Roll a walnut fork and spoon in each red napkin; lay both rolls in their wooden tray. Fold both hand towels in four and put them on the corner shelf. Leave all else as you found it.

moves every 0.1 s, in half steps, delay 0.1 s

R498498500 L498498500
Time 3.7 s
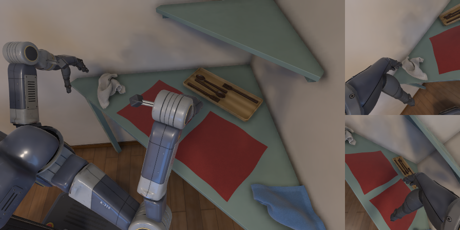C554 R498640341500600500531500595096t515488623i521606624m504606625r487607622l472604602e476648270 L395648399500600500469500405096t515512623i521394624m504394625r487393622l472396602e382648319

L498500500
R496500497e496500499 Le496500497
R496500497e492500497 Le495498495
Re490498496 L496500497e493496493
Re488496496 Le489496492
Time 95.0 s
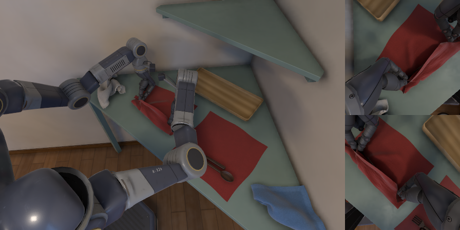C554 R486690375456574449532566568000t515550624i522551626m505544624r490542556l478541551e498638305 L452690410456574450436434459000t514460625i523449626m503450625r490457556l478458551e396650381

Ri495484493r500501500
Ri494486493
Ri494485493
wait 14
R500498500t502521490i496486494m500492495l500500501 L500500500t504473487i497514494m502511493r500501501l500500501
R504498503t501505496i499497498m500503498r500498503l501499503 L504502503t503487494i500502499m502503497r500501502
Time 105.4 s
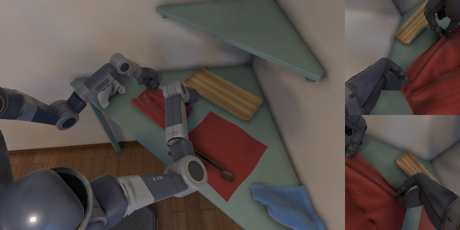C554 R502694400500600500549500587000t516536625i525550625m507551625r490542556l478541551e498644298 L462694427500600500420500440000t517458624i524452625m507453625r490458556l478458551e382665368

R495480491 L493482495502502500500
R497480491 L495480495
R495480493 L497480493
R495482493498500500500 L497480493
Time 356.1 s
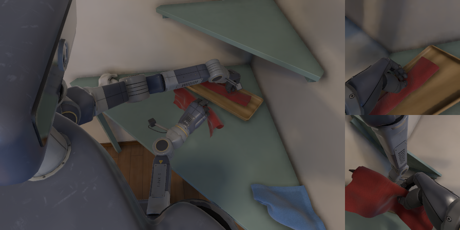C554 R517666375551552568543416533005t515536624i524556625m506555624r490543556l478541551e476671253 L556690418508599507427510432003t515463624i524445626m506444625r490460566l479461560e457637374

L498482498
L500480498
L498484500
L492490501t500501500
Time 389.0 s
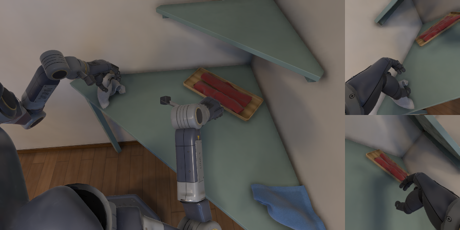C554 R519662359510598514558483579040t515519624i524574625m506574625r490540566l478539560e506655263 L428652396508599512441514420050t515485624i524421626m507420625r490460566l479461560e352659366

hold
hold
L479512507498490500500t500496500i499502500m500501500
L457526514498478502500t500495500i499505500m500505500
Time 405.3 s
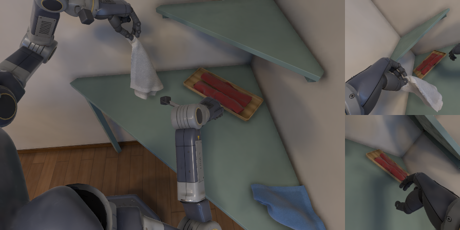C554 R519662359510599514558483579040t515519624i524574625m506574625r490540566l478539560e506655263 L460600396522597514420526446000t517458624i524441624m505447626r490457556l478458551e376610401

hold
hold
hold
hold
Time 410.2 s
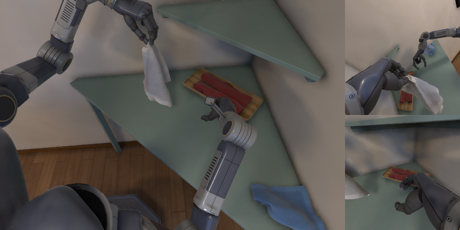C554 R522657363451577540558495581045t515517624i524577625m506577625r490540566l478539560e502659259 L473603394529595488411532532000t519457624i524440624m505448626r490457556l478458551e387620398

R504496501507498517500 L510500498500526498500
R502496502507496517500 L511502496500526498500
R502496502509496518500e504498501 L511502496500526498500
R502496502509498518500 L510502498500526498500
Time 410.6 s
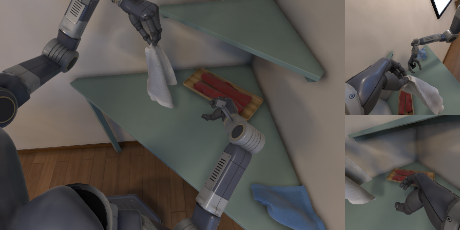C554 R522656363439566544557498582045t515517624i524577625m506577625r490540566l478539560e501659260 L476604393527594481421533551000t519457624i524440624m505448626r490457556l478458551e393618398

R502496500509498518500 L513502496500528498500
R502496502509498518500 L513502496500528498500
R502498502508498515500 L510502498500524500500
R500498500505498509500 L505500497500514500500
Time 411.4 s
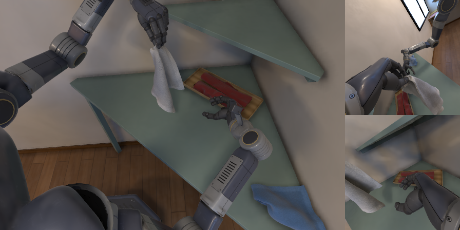C554 R523655364428550547555500584045t515517624i524577625m506577625r490540566l478539560e501660261 L480605392523594474438534571000t520457624i524439624m505449626r490457556l478458551e402612396

hold
hold
hold
hold
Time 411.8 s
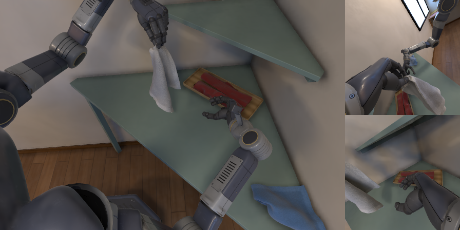C554 R523655364428550547555500584045t515517624i524577625m506577625r490540566l478539560e501660261 L480605392523594474438534571000t520457624i524439624m505449626r490457556l478458551e402612396

hold
hold
hold
hold
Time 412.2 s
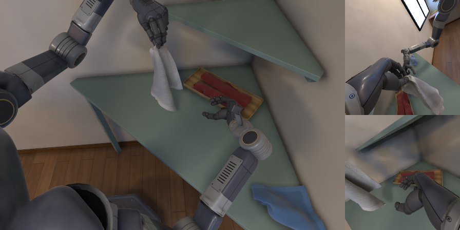C554 R523655364428550547555500584045t515517624i524577625m506577625r490540566l478539560e501660261 L480605392523594474438534571000t520457624i524439624m505449626r490457556l478458551e402612396

hold
hold
hold
hold
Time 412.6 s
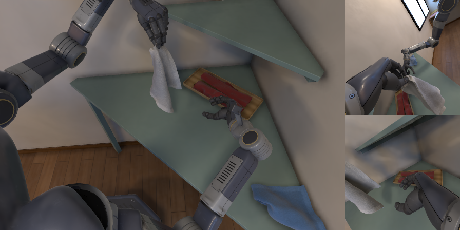C554 R523655364428550547555500584045t515517624i524577625m506577625r490540566l478539560e501660261 L480605392523594474438534571000t520457624i524439624m505449626r490457556l478458551e402612396

hold
hold
hold
hold
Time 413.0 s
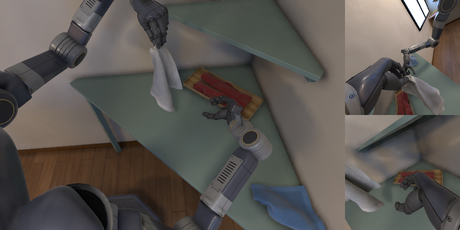C554 R523655364428550547555500584045t515517624i524577625m506577625r490540566l478539560e501660261 L480605392523594474438534571000t520457624i524439624m505449626r490457556l478458551e402612396

hold
hold
hold
hold
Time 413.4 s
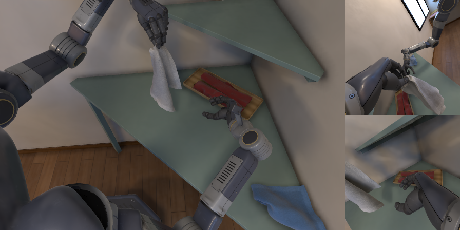C554 R523655364428550547555500584045t515517624i524577625m506577625r490540566l478539560e501660261 L480605392523594474438534571000t520457624i524439624m505449626r490457556l478458551e402612396

hold
R485486532502494502500t500501500i500499500m500498500
R472474562503488505500t501506500i500497500m500497500r500500499l501500499
R466472574503486507500t500504500m500497500r500500499l501500500
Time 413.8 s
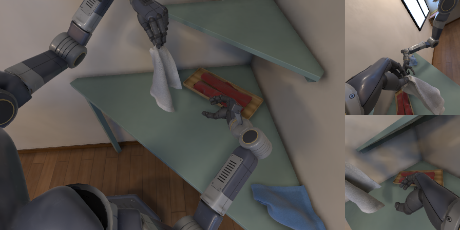C554 R522655365427550547554500584045t515517624i524577625m506577625r490540566l478539560e502659263 L480605392523594474438534571000t520457624i524439624m505449626r490457556l478458551e402612396

R467476568501488506500t500505500l501500499
R466480560501488504500t501512498i499494499m500494498r500500498l500500498
R466484551503488505500t500502500i500499500m500498500r500500501l500499500
R467490545503488505500t500507499i500495500m500495499r500500499l500500499
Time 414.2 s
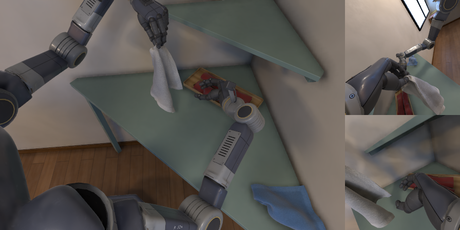C554 R514649382420545539544501590035t515523624i524573625m506573625r490540565l479539559e507652275 L480605392523594474438534571000t520457624i524439624m505449626r490457556l478458551e402612396

R467494539503488505500t499494501i501501501m500502501r500500502l500500501e504480537
R467498531r500500501e500488526
R466502525502498500500i500502500e493498517
R464506521e490504513
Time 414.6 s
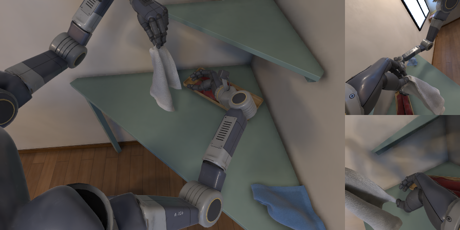C554 R507648391416542533537501593032t515524624i524571626m506572625r490540566l479539559e507649282 L480605392523594474438534571000t520457624i524439624m505449626r490457556l478458551e402612396

R465510517e488506510
R464516513e487508506
R464520509
R465524501
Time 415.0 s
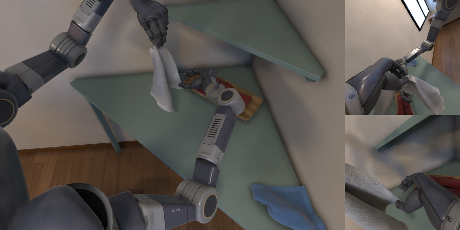C554 R501649395415542533536500593035t515522624i524572625m506573625r490540566l478539559e505650284 L480605392523594474438534571000t520457624i524439624m505449626r490457556l478458551e402612396

R468524497
R480514497
hold
hold
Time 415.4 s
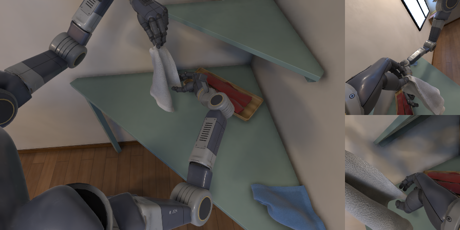C554 R494655396416542533536500593035t515522624i524572625m506573625r490540566l478539559e501653283 L480605392523594474438534571000t520457624i524439624m505449626r490457556l478458551e402612396

R498500498
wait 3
Rt500503500i500498500m500498500
Rt500505500i500495500m500495500
Rt500505500
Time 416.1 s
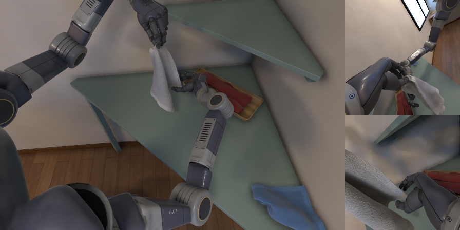C554 R493655396416542533536500593035t515522624i524572625m506573625r490540566l478539559e501654283 L480605392523594474438534571000t520457624i524439624m505449626r490457556l478458551e402612396

Rt500505500i500495500m500495500
Rt500504500i500495500m500495500
Rt500504500i500495500m500495500
Rt500504500i500495500m500495500
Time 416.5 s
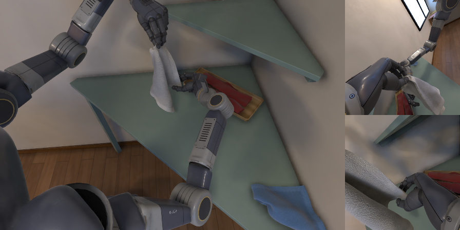C554 R493655396416542533536500593023t515528624i524566625m506566625r490540566l478539559e501654283 L480605392523594474438534571000t520457624i524439624m505449626r490457556l478458551e402612396

Rt500504500i500495500m500495500
Rt500504500i500495500m500495500
Rt500504500i500495500m500495500
Rt500504500i500495500m500495500
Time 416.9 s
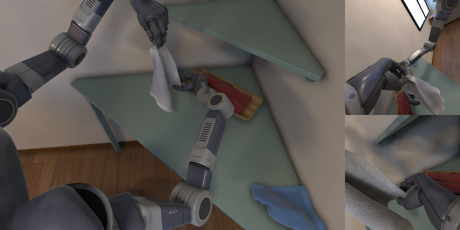C554 R493655396416542533536500593012t515533624i524559625m506560625r490540566l478539559e501654283 L480605392523594474438534571000t520457624i524439624m505449626r490457556l478458551e402612396

Rt500504500i500495500m500495500
Rt500504500i500495500m500495500
Rt500504500i500494500m500495500
Rt500505500i500494499m500494500
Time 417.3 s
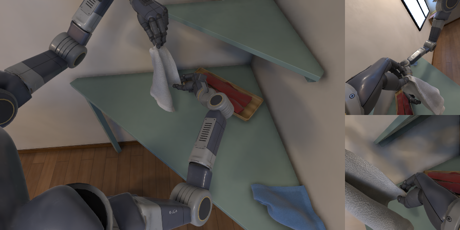C554 R493655396416542533536500593003t515537625i524554626m506554626r490540566l478539559e501654283 L480605392523594474438534571000t520457624i524439624m505449626r490457556l478458551e402612396

Rt500507499i499493498m500494499
Rt500506499i499496499m500497499
Rt501515495i497492497m499493496r500500498l500500499
Rt502523492i496488496m498489494r500500497l501500497
Rt503527489i496487494m498487492
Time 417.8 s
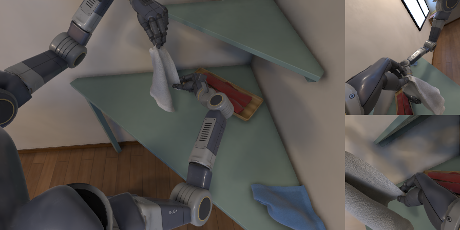C554 R493655396416542533536500593000t514536626i524551626m507552627r490540565l478539559e501654283 L480605392523594474438534571000t520457624i524439624m505449626r490457556l478458551e402612396

Rm498487493r500500497
Rm499487493r500500497l501501498
Rl501501498
Rr500500497l500500498
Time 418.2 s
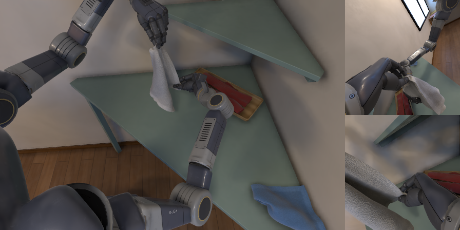C554 R493655396416542533536500593000t512538625i525547625m501551626r490540562l479539556e501654283 L480605392523594474438534571000t520457624i524439624m505449626r490457556l478458551e402612396

Rr500500497l500500498
Rl500500498
Rr500501497l500501498
Rl500501498
hold
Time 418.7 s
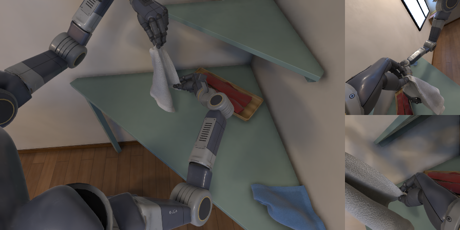C554 R493655396416542533536500593000t512538625i525547625m501551626r490540559l479540553e501654283 L480605392523594474438534571000t520457624i524439624m505449626r490457556l478458551e402612396

Rr499501499l500501499
hold
Rr500502499
hold
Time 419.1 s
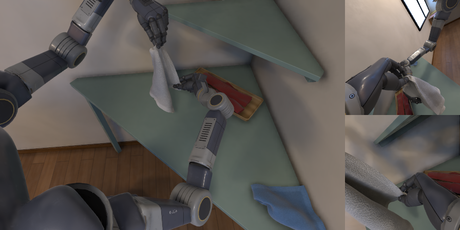C554 R493655396416542533536500593000t512538625i525547625m501551626r490541557l478541551e501654283 L480605392523594474438534571000t520457624i524439624m505449626r490457556l478458551e402612396

hold
R502496498500498498500 L497500493
R507494497499496494500r499501500 L494502489500498500500
R509492497500494490500 L490502484500496500500e487508504
R510490498500494488500 L489502482502494500500
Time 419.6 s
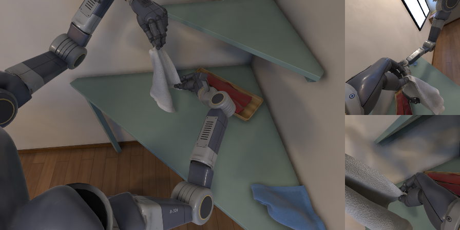C554 R495654395416545531535499594000t512538625i525547625m501551626r490543556l478541551e502653283 L479606391523594475437534570000t520457624i524439624m505449626r490457556l478458551e402614396

R511488496500492488500 L491504478502494502500
R513486496500492488500 L489506478500494502500
R513486496498490486500 L489508478500494502500
R513486496499490484500 L490508476502494502500
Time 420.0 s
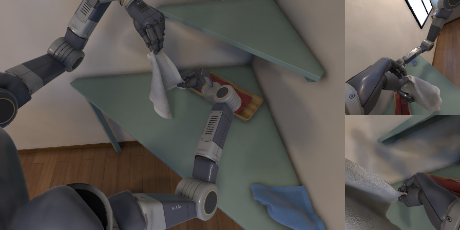C554 R498652395419553526529497596000t512538625i525547624m501551626r490543556l478541551e505649285 L477607387523594476434533567000t520457624i524439624m505449626r490457556l478458551e398617397

R513484496501490484500 L490510474502492502500
R513484496499490484500 L490510474502492502500
R513482494499490482500 L490512474502492502500
R513480494499488482500 L490512472502492502500
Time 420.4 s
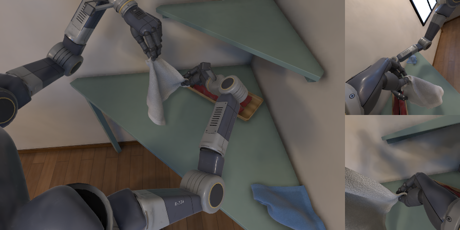C554 R500650394424561520521495598000t512538625i525547624m501551626r490543556l478541551e509643288 L475609383522595479430531564000t520457624i524440624m505449626r490457556l478458551e395621396

R515480494499488482500 L490512472502492502500
R511480494499488482500 L492514474502492502500
R511480492499488482500 L492514472502492502500
R511478494501488482500 L492514472502492500500
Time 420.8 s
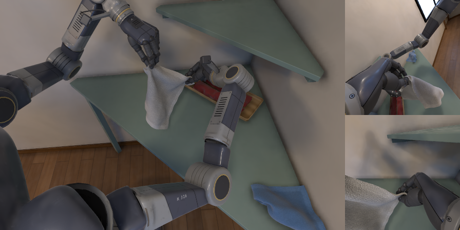C554 R504647393432572513512493599000t512538625i525547624m501551626r490543556l478541551e512637291 L474612377522596481425529560000t519457624i524440624m505449626r490457556l478458551e393626396

R511478494501488482500 L492516472502490502500e484514498
R509478491499488480500 L492516474502490502500
R507476491499488480500 L494516475502492502500
R507476491499488482500 L494516475502492502500
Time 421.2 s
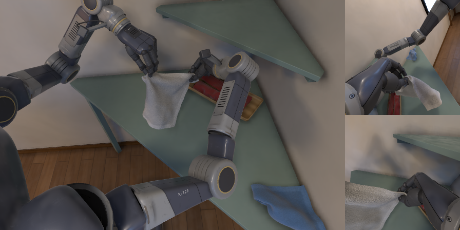C554 R507642392442581507502492600000t512538625i525547624m501551626r490543556l478541551e514630293 L472616372522596484421527555000t519457624i524440624m505449626r490457556l478458551e390629395

R507478491499488482500 L496516475502492502500
R508478489499488482500 L496516475502492502500
R506478491499488482500 L496516477502492502500
R506478491499490482500 L495516479502492500500
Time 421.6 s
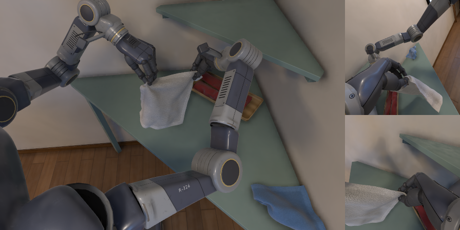C554 R510638390453588502491494599000t512538625i525546624m501551626r490543556l478541551e516624295 L471620367521597487417525550000t519457624i524440624m505449626r490457556l478458551e388632394

R504478490499490484500 L497516479502492500500
R504478488500490486500 L497516479502492502500
R504480490500490486500 L499514482500492502500
R504482490498490486500e506472503 L499514482500494502500
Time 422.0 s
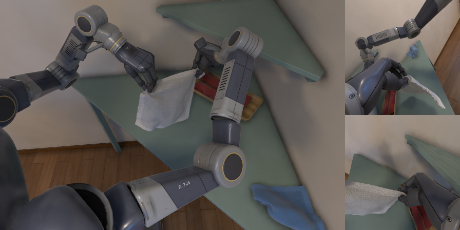C554 R511634388465594498483496598000t512538625i525546624m501551626r490543556l478541551e517619296 L471624363520597489414523545000t519457624i524440624m505449626r490457556l478458551e387635392

R502482490498492486500 L501514484502494502500
R502482490500494488500 L500512486502494500500
R499484492500492490500 L500510486502496500500
R499488492500494490500 L500510488502496502500
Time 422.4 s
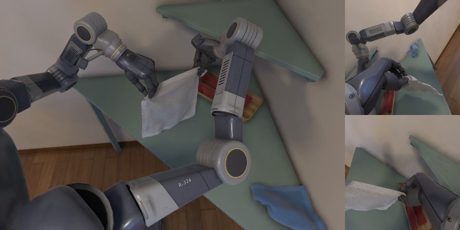C554 R513630386476597495476499597000t512538625i525546624m501551626r490543556l478541551e519614296 L471627359520598491411522540000t519457624i524440624m505449626r490457556l478458551e387637391

R499490494501496494500 L499506492
R501494496500498498500 L499502496500498500500
hold
hold
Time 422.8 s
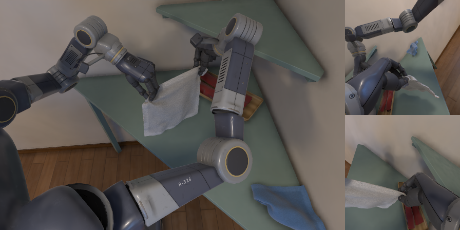C554 R513628385480598494473500596000t512538625i525546624m501551626r490543556l478541551e519613296 L471628358519598492410521539000t519457624i524440624m505448626r490457556l478458551e387638391

hold
hold
B499502505
B495508518
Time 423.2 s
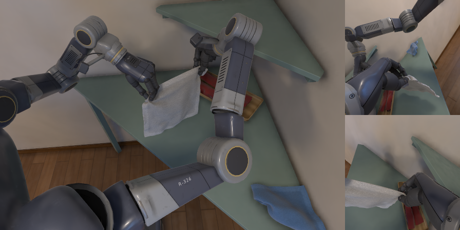C554 R513628385480598494473500596000t512538625i525546624m501551626r490543556l478541551e519613296 L471628358519598492410521539000t519457624i524440624m505448626r490457556l478458551e387638391

B490516535
R488496502 B485522550
B482526559
B482526560
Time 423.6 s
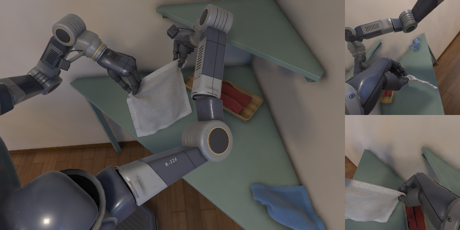C554 R491629399480598492462500592000t513538625i525547624m501551626r490543556l478541551e509613308 L453628367520598494406521528000t519457624i524440624m505448626r490457556l478458551e369638390

L499498496 B484523552
B488517539
B494509522
hold
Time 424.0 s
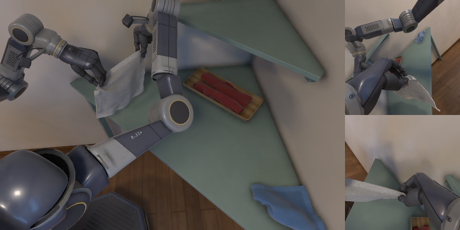C554 R460628411483598489449501586000t513538625i525547624m501550626r490543556l478541551e491613326 L427628374521598497403522514000t519457624i524440624m505448626r490457556l478458551e339638384

hold
hold
hold
hold
